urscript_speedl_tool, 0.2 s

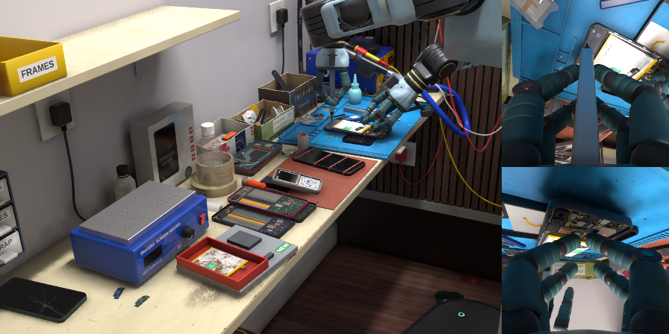R 273 604 1542, -71 70 5, -7 0 -100, 4, tips 17 -12 129, 19 8 127, -19 17 131, -19 -17 131. L 178 558 1597, -5 98 -19, 99 2 -14, 7, tips 19 13 131, 19 -10 131, -19 -2 128, -19 7 131. Base. Camera 645, -2 42 91, 100 5 0

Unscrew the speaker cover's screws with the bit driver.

speedl(in_tool([0.000, 0.000, 0.000, 0.00, 0.00, 0.00]), a=5) # right
rq_move(214) # right
set_thumb([0.000, 0.000, 0.000]) # right
set_index([0.000, 0.000, 0.000]) # right
set_middle([0.000, 0.000, 0.000]) # right
set_ring([0.000, 0.000, 0.000]) # right
speedl(in_tool([0.011, -0.044, -0.001, 0.44, 0.06, 2.17]), a=5) # left
rq_move(255) # left
set_thumb([0.000, 0.000, 0.000]) # left
set_index([0.000, 0.000, 0.000]) # left
set_middle([0.000, 0.000, 0.000]) # left
set_ring([0.000, 0.000, 0.000]) # left
set_base([0.000, 0.000, 0.00])
